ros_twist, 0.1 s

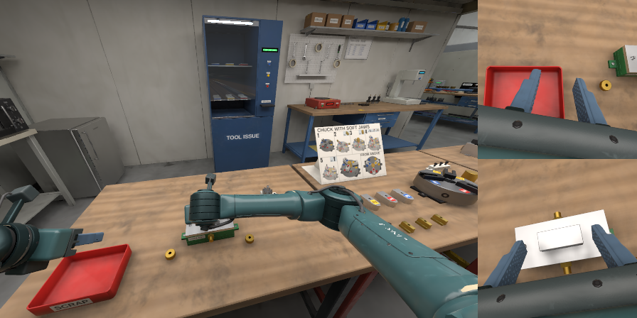R 508 -1 105, 64 1 -76, 1 -100 0, 88. L 438 285 166, 65 -15 -75, -21 -98 0, 44. Base. Camera 119 -19 507, 87 -18 -46, -21 -98 0

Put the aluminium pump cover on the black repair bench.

right_twist: {linear: {x: 0.021, y: -0.005, z: -0.051}, angular: {x: 0.00, y: 0.00, z: -0.09}}
right_gripper: {position: 0.084}
left_twist: {linear: {x: 0.000, y: 0.000, z: 0.000}, angular: {x: 0.00, y: 0.00, z: 0.00}}
left_gripper: {position: 0.044}
cmd_vel: {linear: {x: 0.000, y: 0.000}, angular: {z: 0.00}}
